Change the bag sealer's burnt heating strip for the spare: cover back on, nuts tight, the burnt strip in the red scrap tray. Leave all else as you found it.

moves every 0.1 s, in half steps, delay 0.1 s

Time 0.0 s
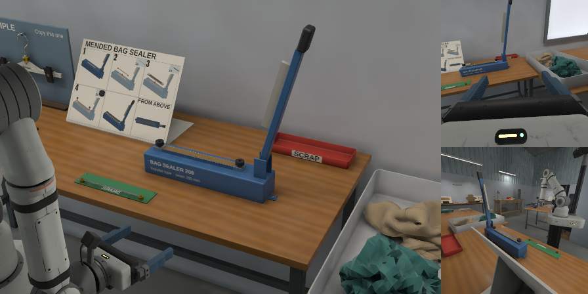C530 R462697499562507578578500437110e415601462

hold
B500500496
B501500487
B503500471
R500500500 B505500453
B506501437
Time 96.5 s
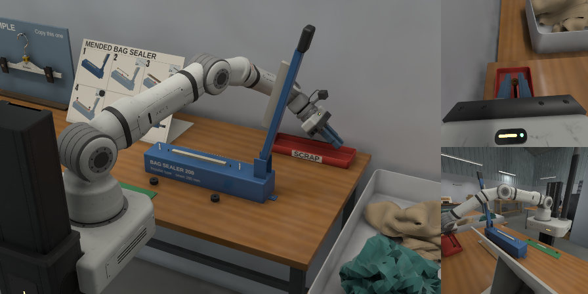C530 R592738668570563465456500410014e491663629

R519500488
hold
hold
hold
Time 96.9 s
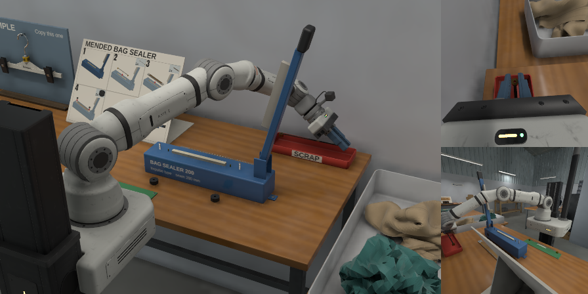C530 R595738666570563465455500411014e492665628

hold
R499528501500502500500
R499556501
R497568500500502500500
R500548500
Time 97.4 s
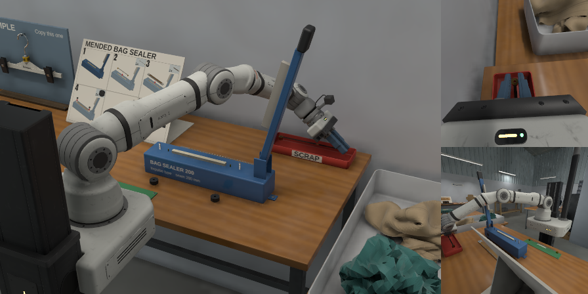C530 R594745667569563464454499411014e492672629

R500524500
R500510500
hold
hold
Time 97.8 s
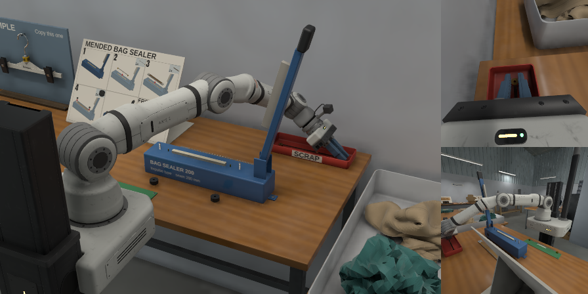C530 R594748667569562464454500411014e493675629

R501502501500500500500
hold
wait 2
R500500500
hold
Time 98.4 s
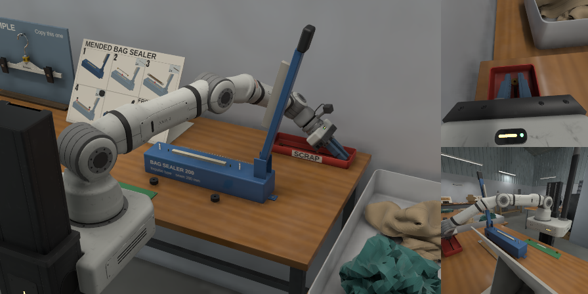C530 R595748667570562464454500411014e492675629

hold
hold
hold
R500500500500500500514
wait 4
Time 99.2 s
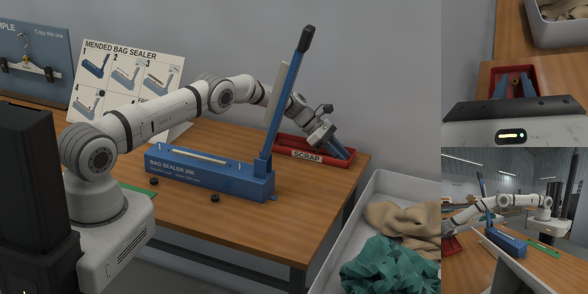C530 R595749667570562464454500411028e492675629

hold
R499484499
R497458497501500501500
R487428496
R470414494
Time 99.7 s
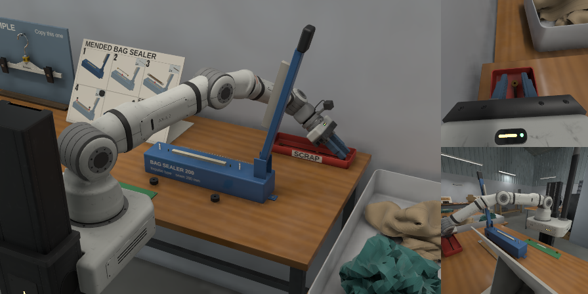C530 R594741667569563465454501411028e492667629

R439422492499500499500
R402448488
R375470485
R364482482499500499500
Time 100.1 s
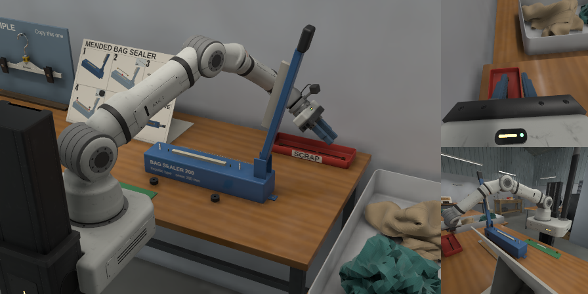C530 R577730664570562465454501411028e483642628

R364484482
R364484482499502499500
R362482484499502499500
R362484484
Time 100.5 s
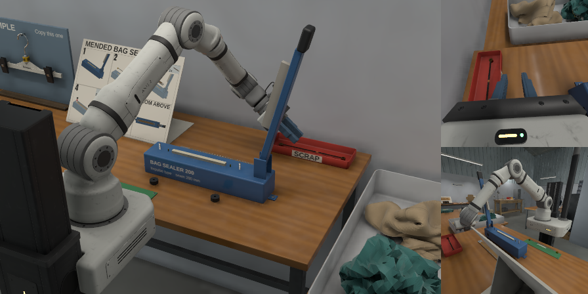C530 R549727661571561464455501411028e469626628

R364486482499502499500
R364484482497502497500
R364486482
R364486485
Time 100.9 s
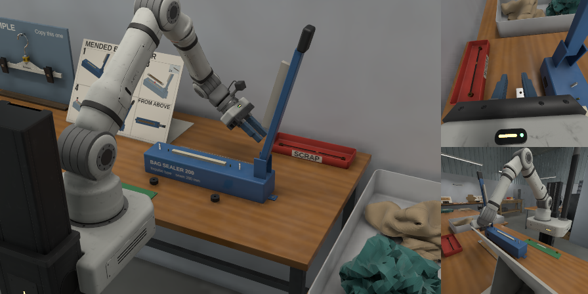C530 R522724657572559464454501411028e455615628

R365488483499500499500
R364490485
R362496484497502497500
R362500484
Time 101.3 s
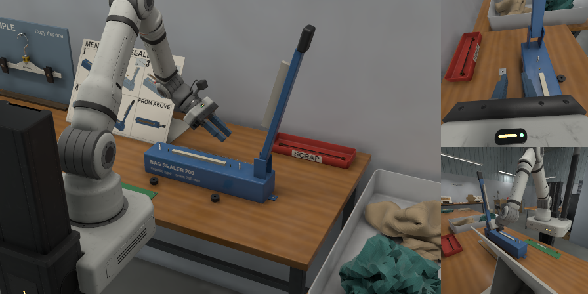C530 R495722653573558464455501411028e439609628

R364502482
R364504482499500499500
R364508485
R362512486499500499500
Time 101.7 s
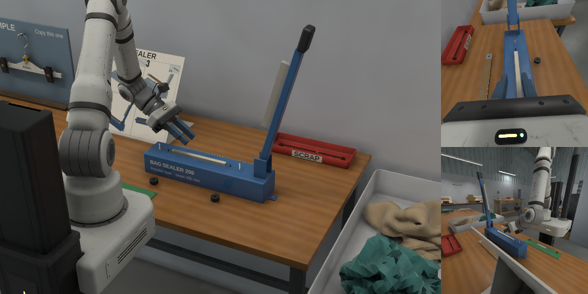C530 R467723649574557463455501411028e423607629

R364512485499502499500
R362512484499502499500
R362512484499502499500
R364514485499500499500
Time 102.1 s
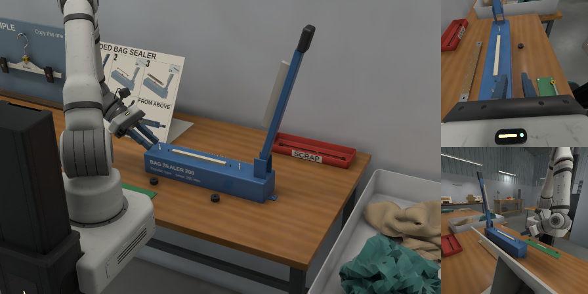C530 R440725646574555463455501411028e405608629

R364514485499500499500
R364512485499502499500
R362512484499502499500
R364514485499502499500
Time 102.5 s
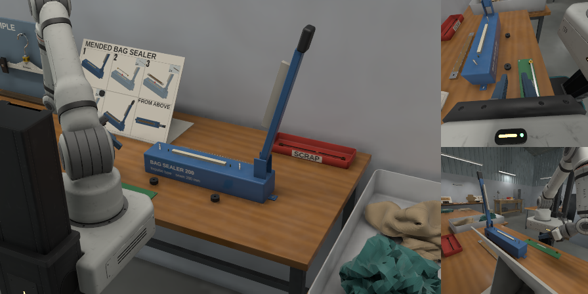C530 R413727642575554462455501411028e387612627

R381528487
R412552492
R450568495
R477568498
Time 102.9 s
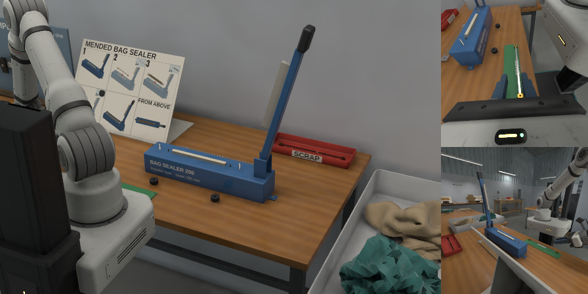C530 R395734640576553462455501411028e376618627

R493550499500500500500
hold
R500506500
hold
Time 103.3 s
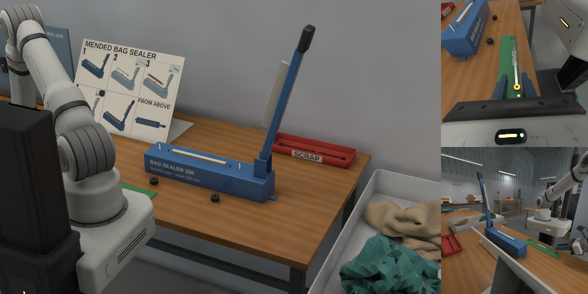C530 R394742639576553462454501411028e371627631

hold
R499518499499500501500
R497536497
R497540497
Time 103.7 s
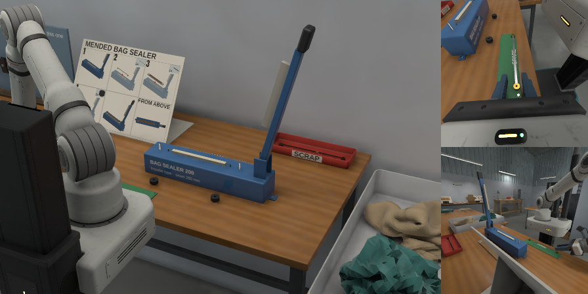C530 R394745639575553461454500411028e371629632

R499532499
hold
R500506500
hold
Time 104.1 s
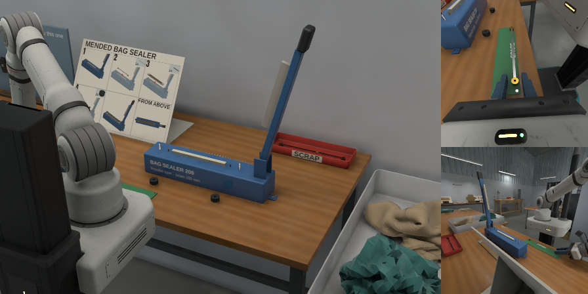C530 R393749639575553461454500411028e369633633

hold
R500500500500500500480
hold
hold
hold
